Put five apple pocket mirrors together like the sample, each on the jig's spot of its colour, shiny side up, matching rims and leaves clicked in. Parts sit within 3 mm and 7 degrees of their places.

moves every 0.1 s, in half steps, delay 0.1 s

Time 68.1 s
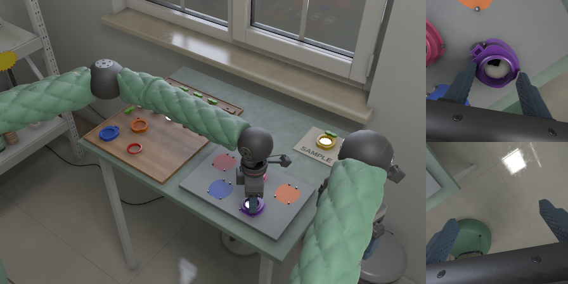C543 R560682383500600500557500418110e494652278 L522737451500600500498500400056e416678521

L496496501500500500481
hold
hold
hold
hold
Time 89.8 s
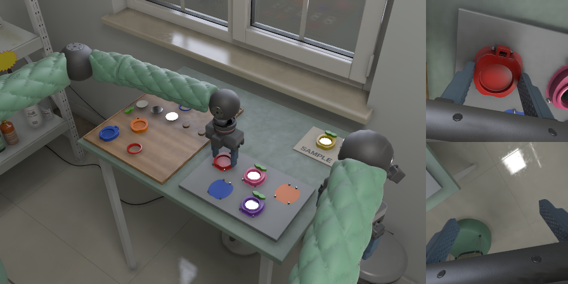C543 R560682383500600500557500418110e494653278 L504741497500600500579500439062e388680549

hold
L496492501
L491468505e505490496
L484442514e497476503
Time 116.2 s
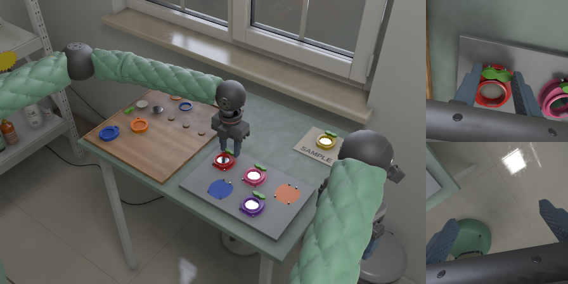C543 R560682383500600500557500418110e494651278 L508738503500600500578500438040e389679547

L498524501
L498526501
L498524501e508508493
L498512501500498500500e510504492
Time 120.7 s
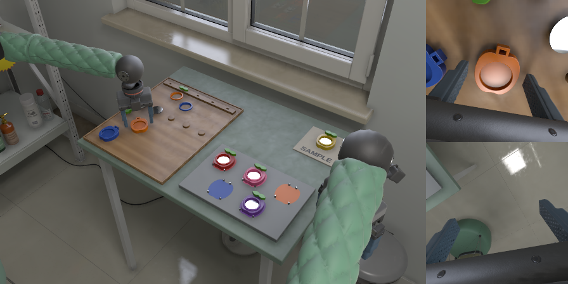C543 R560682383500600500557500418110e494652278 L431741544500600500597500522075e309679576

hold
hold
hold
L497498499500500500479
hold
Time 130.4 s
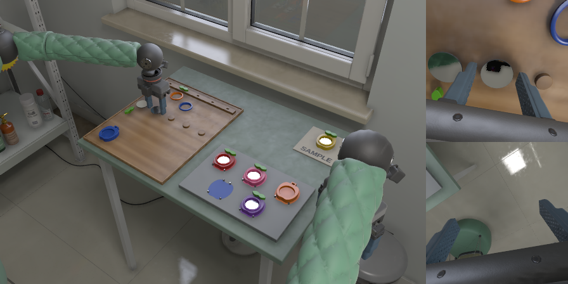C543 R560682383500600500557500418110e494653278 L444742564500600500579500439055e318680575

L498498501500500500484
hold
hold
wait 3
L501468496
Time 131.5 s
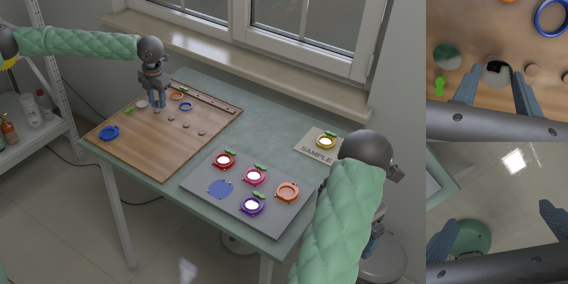C543 R560682383500600500557500418110e494653278 L447733562500600500579500439042e321676575

L577482422e602498482
L581494417e606500476
L579496417e605502472
L578496420
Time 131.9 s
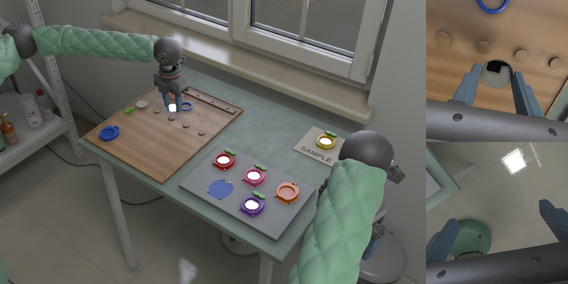C543 R561683383500600500557500418110e494654278 L464728545499600500579501439042e340674572

L579498417
L578498420e603506460
L582496419e604502453
L582496419
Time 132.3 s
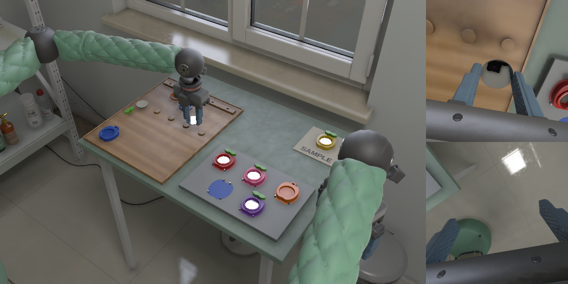C543 R560682383500600500557500418110e494653278 L481728528499600500579501439042e360674565

L581496417
L576498421e598506441
Re509500514 L580496419e600502435
L578496420e595500431
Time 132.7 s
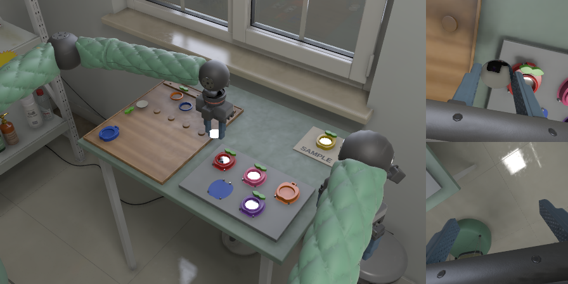C543 R561682383500600500557500418110e494652278 L499728511499600500579501439042e380674554

L579500417
L581494421
L578496420
L579498417e590504407
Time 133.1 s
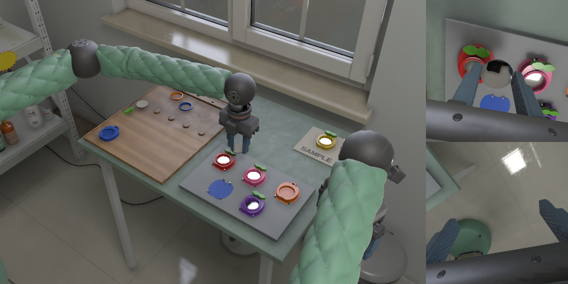C543 R561682383500600500557500418110e494653278 L516727494499600500579501439042e398674540

L578496420
L580496419
L580500419
L572514426e574514385
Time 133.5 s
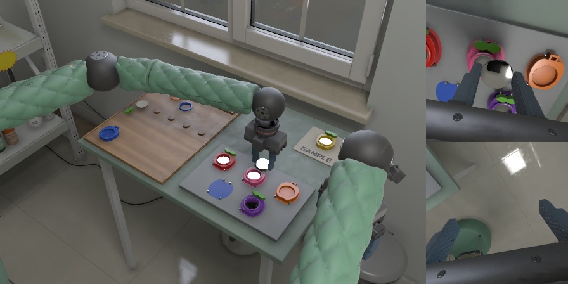C543 R560682383500600500557500418110e494653278 L534728476499600500579501439042e415674522

L561526437e564516393
Re506502511 L539530459
L519532481
L506512498
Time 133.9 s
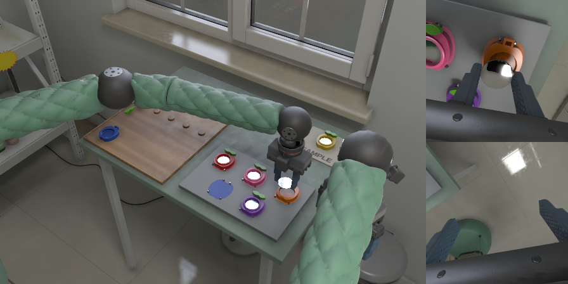C543 R560683383500600500557500418110e494653278 L547733463499600500579501439042e426675504

hold
L496498499
hold
hold
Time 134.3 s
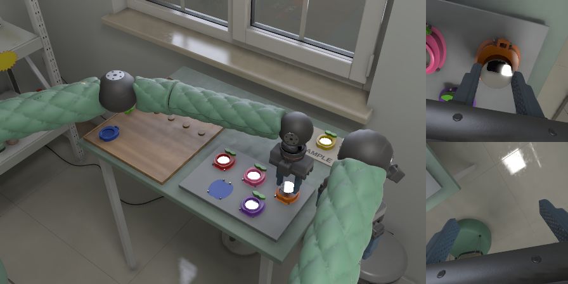C543 R560682383500600500557500418110e494652278 L548735463500600500579500439042e427676503

hold
hold
L494496502
hold
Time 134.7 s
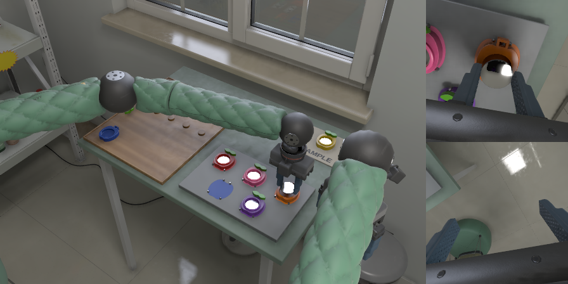C543 R561682383500600500557500418110e494652278 L548735462500600500579500439042e427676503

hold
hold
L497502499
L497510499
L497514499
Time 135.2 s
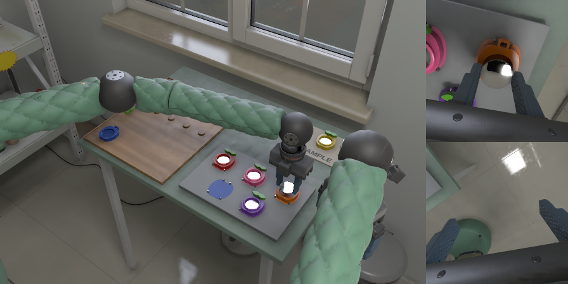C543 R560682383500600500557500418110e494652278 L548736462500600500579500439042e427676503

L496512501
L496506501
hold
hold
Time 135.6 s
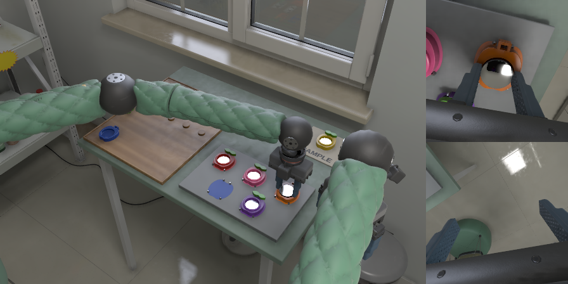C543 R561682383500600500557500418110e494652278 L548739463500600500579500439042e427678503

hold
hold
L498496501499500498523
hold
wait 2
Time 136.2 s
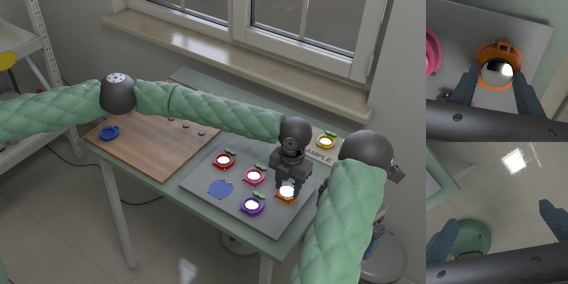C543 R560682383500600500557500418110e494652278 L548739463500600500579500439057e427678503

L496492501
L490468508
L482444521
L463440551
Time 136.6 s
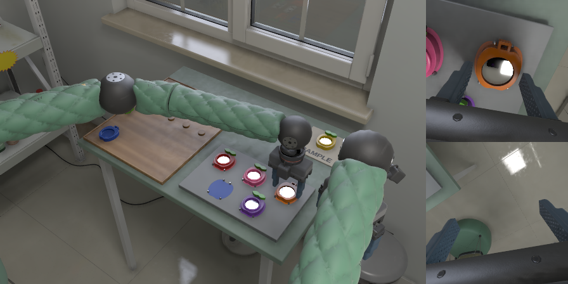C543 R561682383500600500557500418110e494653278 L547737463500600500579500439065e426677504

L443456575
L432474591e455496573
L429488599e448498575
L432496596
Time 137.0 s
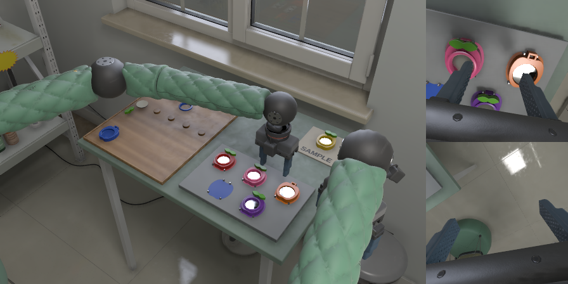C543 R560682383500600500557500418110e494653278 L537728477501600500579499439065e416673520

L431498594
L429498595501500502500
L430496596e444504558
L429496599e439504555
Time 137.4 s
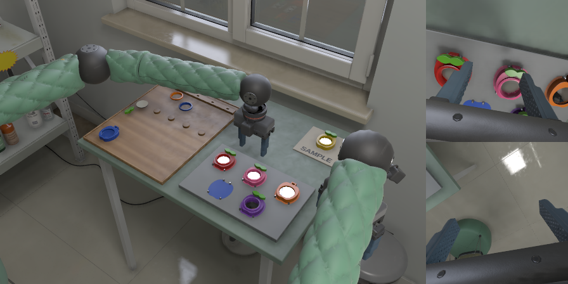C543 R560682383500600500557500418110e494653278 L523728497501600500579500439065e402674537

L430496596e438504553
L430498596
L432496596
L431498594
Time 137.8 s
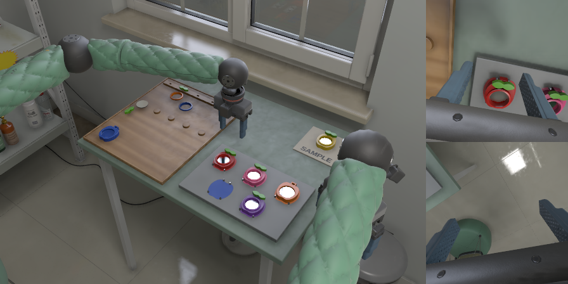C543 R560682383500600500557500418110e494653278 L509727518500600500579500439065e385673550

L430498596e437506539
L428496597e437502537
L432494596e439502532
L430498596e440506527
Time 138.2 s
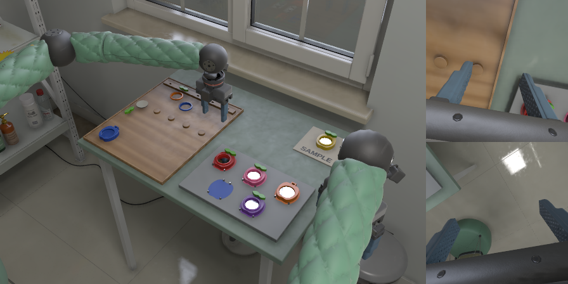C543 R560682383500600500557500418110e494653278 L495727538500600500579500439065e369674561

L432498596e445504525
L432500596
L429500595
L430496596
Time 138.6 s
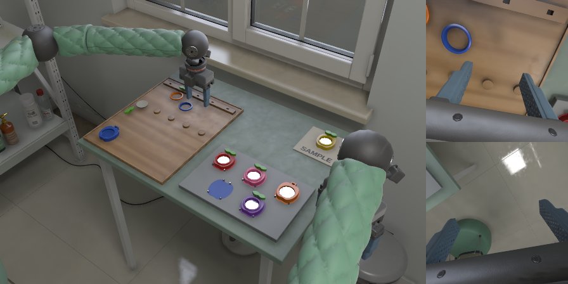C543 R560682383500600500557500418110e494654278 L481728558500600500579500439065e353674568

L431498594e450504515
L434506591e458502513
L441514580e461506509
L458524557
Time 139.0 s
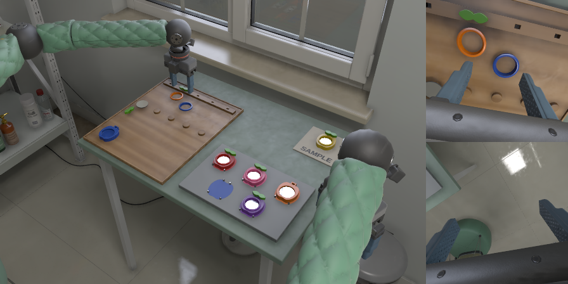C543 R560682383500600500557500418110e494653278 L466728578500600500579500439065e339674572

L477524531
L493516509
hold
hold
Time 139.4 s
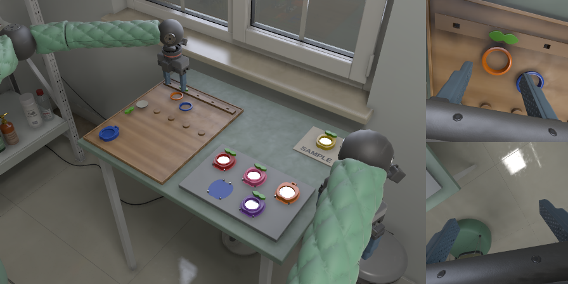C543 R561682383500600500557500418110e494654278 L461733586500600500579500439065e334676573

hold
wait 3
L500498500
hold
L497498499
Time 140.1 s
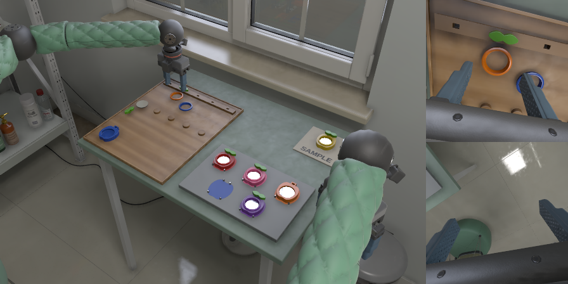C543 R560682383500600500557500418110e494654278 L461733586500600500579500439065e334676573

hold
L496500501
L498516501
L498534501
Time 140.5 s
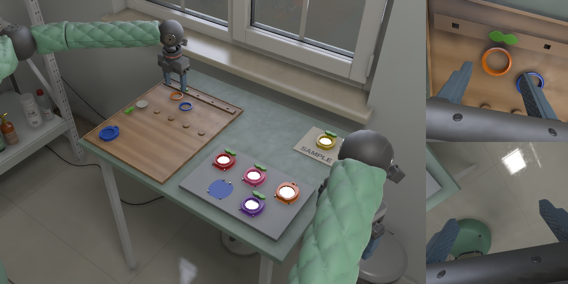C543 R560682383500600500557500418110e494654278 L461734586500600500579500439065e334676573

L496540499
L496534501
L498524501
L497518499
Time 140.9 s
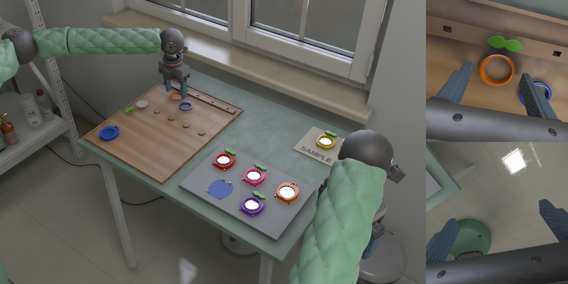C543 R560682383500600500557500418110e494654278 L461742586500600500579500439065e334680573

L497508499
hold
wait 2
L498498501500500500480
hold
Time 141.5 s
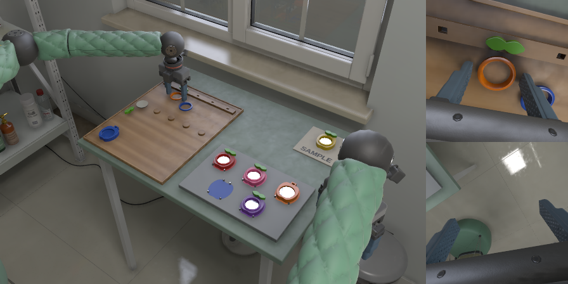C543 R560682383500600500557500418110e494654278 L461744586500600500579500439065e334681573

hold
hold
hold
L496496501499500498496
hold
